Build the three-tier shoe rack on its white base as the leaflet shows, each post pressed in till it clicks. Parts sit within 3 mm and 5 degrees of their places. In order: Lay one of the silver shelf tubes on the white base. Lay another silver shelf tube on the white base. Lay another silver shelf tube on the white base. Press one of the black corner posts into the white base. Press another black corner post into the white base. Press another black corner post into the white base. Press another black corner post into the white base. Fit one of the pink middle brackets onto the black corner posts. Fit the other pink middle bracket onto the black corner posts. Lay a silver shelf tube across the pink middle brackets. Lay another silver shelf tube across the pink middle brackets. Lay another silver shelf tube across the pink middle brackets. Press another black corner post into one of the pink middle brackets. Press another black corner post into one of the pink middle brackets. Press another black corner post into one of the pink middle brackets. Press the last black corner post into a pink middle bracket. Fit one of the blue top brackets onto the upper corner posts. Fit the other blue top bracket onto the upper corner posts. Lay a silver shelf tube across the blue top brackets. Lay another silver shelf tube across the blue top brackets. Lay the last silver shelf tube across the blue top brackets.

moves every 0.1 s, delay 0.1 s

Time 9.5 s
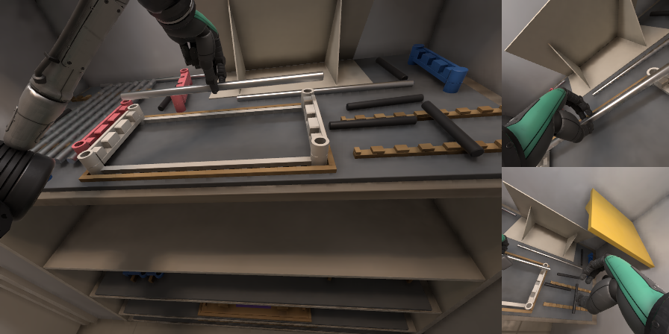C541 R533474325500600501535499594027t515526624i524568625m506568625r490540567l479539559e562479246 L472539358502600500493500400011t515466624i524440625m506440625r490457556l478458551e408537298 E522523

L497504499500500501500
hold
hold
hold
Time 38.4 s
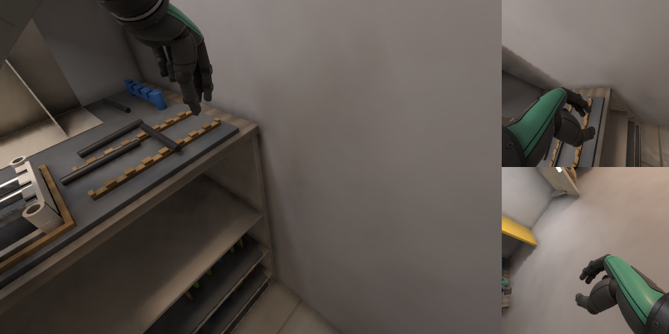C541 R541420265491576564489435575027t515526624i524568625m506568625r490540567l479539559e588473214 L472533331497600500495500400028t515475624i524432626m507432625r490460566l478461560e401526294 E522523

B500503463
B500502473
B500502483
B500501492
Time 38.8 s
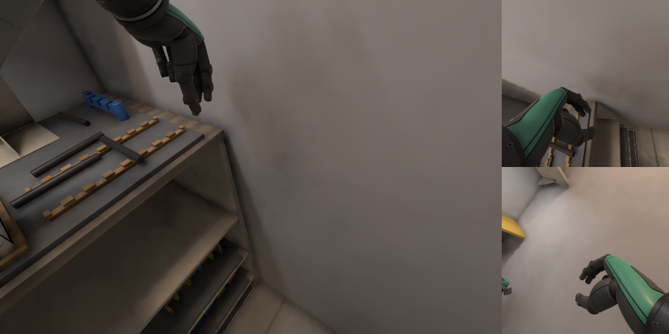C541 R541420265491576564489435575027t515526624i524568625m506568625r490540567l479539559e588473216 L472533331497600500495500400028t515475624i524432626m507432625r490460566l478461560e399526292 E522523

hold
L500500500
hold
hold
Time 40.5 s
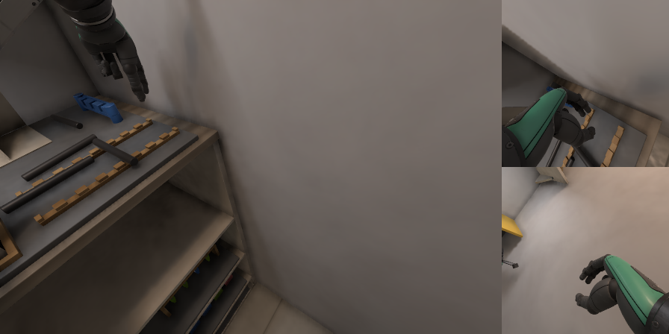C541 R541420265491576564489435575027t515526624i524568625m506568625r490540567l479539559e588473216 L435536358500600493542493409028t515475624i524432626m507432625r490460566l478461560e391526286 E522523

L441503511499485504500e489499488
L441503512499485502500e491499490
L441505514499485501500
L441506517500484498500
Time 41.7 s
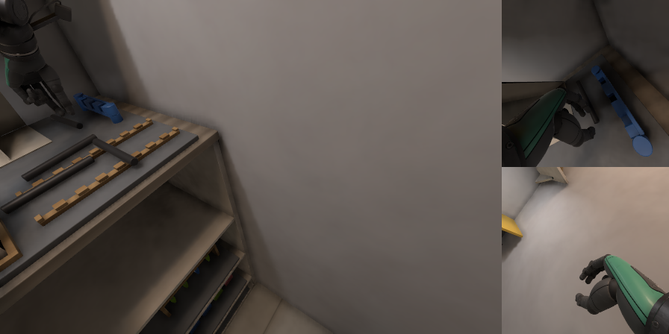C541 R541420265491576564489435576027t515526624i524568625m506568625r490540567l479539559e588473216 L376547373513599492586484451028t515475624i524432626m507432625r490460566l478461560e390527285 E522523

L500499500
L500500500
hold
L500501500
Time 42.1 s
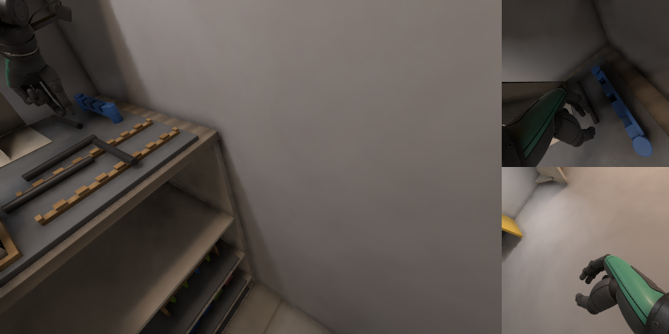C541 R541420265491576564489435575027t515526624i524568625m506568625r490540567l479539559e588473216 L376547373513599492586485451028t515475624i524432626m507432625r490460566l478461560e390527285 E522523

L500506500
L500513500
L500516500
L499514500
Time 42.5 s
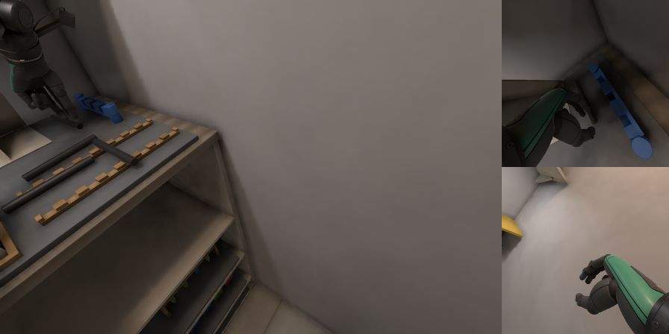C541 R541420265491576564489435575027t515526624i524568625m506568625r490540567l479539559e588473216 L376551373513599492586485451028t515475624i524432626m507432625r490460566l478461560e389528284 E522523

L500508500
hold
hold
hold
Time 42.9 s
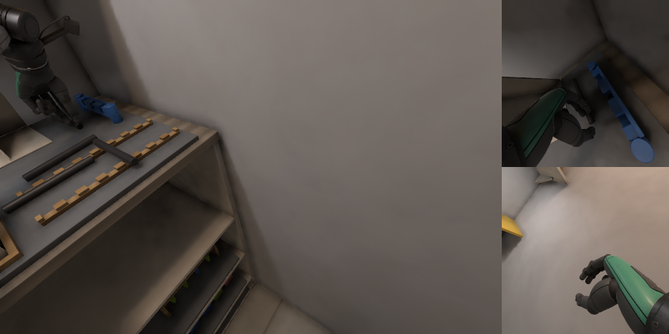C541 R541420265491576564489435575027t515526624i524568625m506568625r490540567l479539559e588473216 L376553373513599493586485451027t515475624i524432625m507432625r490460566l478461560e388529283 E522523

hold
hold
L500502500
hold
L500502499m499499501
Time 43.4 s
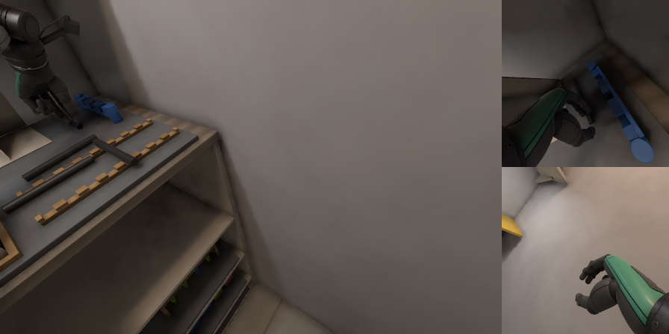C541 R541420265491576564489435575027t515526624i524568625m506568625r490540567l479539559e588473216 L376553373513599493586485451027t515475624i524432625m507433625r490460566l478461560e388529283 E522523

L502502498
L505502496
L509502494
L513502492
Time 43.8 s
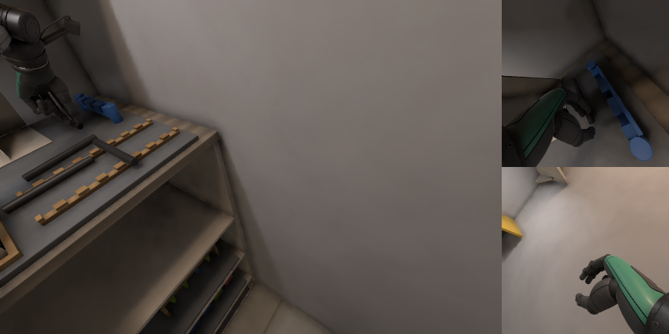C541 R541420265491576564489435575027t515526624i524568625m506568625r490540567l479539559e588473216 L377553373513599493586485451027t515475624i524432625m505433625r490460566l478461560e388529283 E522523

L516502491m501498501
L517502489
L518502489
L519502489
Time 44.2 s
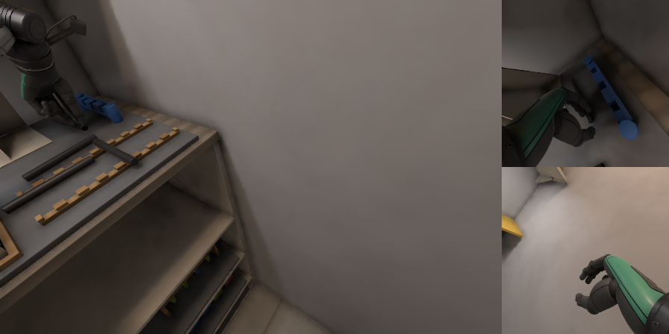C541 R541420265491576564489435575027t515526624i524568625m506568625r490540567l479539559e588473216 L382553369513599493586486451028t515475624i524431626m506432625r490460566l478461560e386530280 E522523

L519502489
L518502489i499502499
L515502490m501498500
L512502492
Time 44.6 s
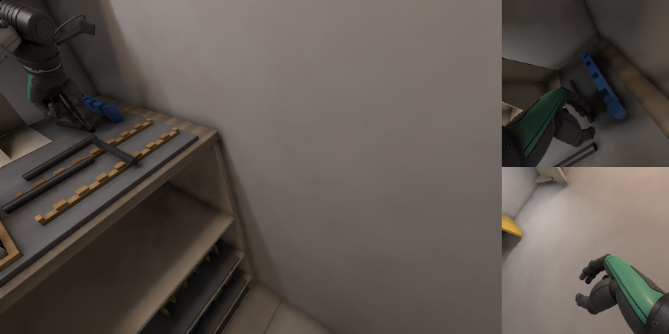C541 R541420265491576564489435575027t515526624i524568625m506568625r490540567l479539559e588473216 L390553365513599493586486451028t515475624i524431626m506432625r490460566l478461560e384530278 E522523

L508502496i499502500
L504502498
Li499503500
Lm501499501
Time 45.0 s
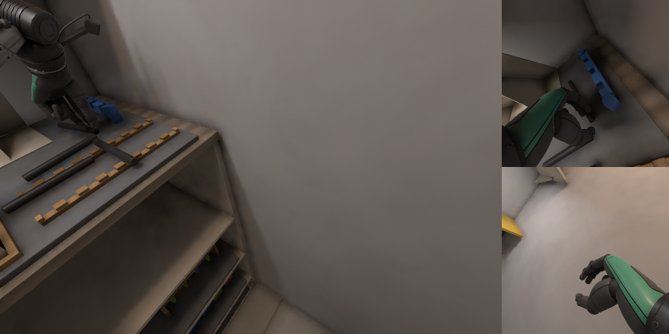C541 R541420265491576564489435575027t515526624i524568625m506568625r490540567l479539559e588473216 L393553363513599493586485451028t515475624i524431625m506432625r490460566l478461560e383530277 E522523

hold
hold
Li499503500
hold
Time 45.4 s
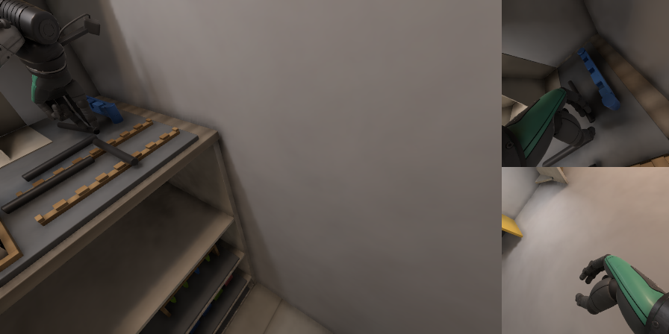C541 R541420265491576564489435575027t515526624i524568625m506568625r490540567l479539559e588473216 L393553363513599493586485451027t515475624i524432625m507433625r490460566l478461560e383530277 E522523

Lm500497502
Li498503499
hold
hold
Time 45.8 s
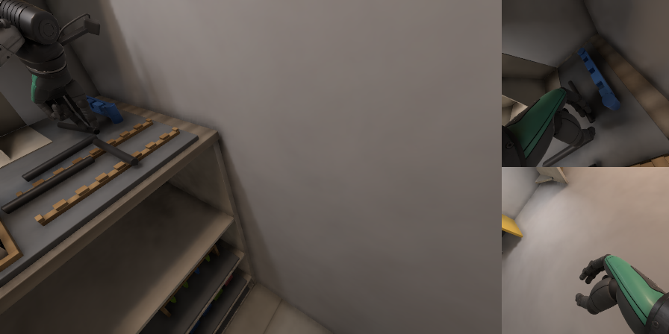C541 R541420265491576564489435575027t515526624i524568625m506568625r490540567l479539559e588473216 L393553363513599493586485451027t515475624i524432626m506433625r490460566l478461560e383530277 E522523

Lm501496501
hold
L500492500500502500500
L500478500501505500500
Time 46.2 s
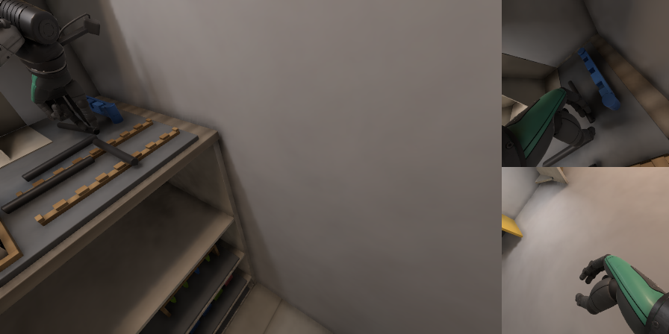C541 R541420265491576564489435575027t515526624i524568625m506568625r490540567l479539559e588473216 L393553363513599493586485451027t515475624i523432625m506433625r490460566l478461560e383530277 E522523

L498474501502511500500i501500500m500499500
L497483501502516500500i501498500m500502499
L495493501503520501500
L495499502503521501500
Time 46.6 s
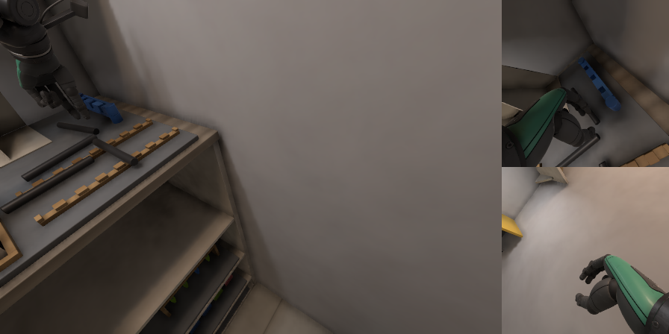C541 R541420265491576564489435575027t515526624i524568625m506568625r490540567l479539559e588473216 L392546364512599493578487439028t515475624i523434625m507430626r490460566l478461560e383529277 E522523

L494501502503520501500
L494501502503520501500
L495501502504520501500
L494500502504520500500
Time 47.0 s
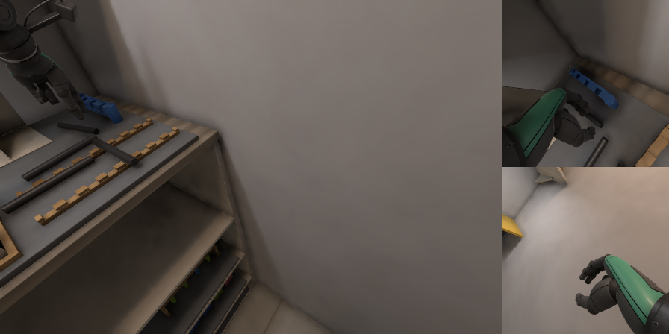C541 R541420265491576564489435575027t515526624i524568625m506568625r490540567l479539559e588473216 L390546364508600494558491419027t515475624i523433625m507432625r490460566l478461560e380529271 E522523

L494500502503520500500
L494500502503521501500
L495500502503521501500
L494499502503520501500
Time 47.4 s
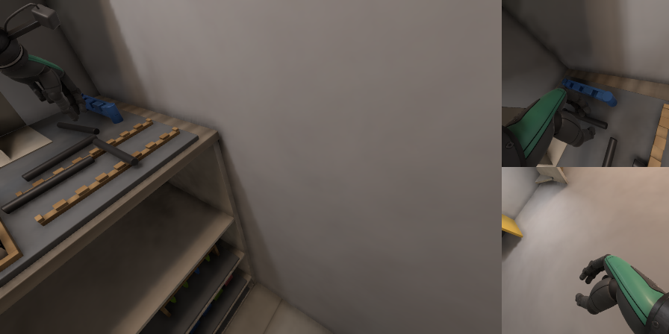C541 R541420265491576564489435575027t515526624i524568625m506568625r490540567l479539559e588473216 L388546366506600497532495405027t515475624i523433625m507432625r490460566l478461560e377528266 E522523

L494498502503520501500
L494497502504520500500
L494497502504520500500
L494497502503520501500
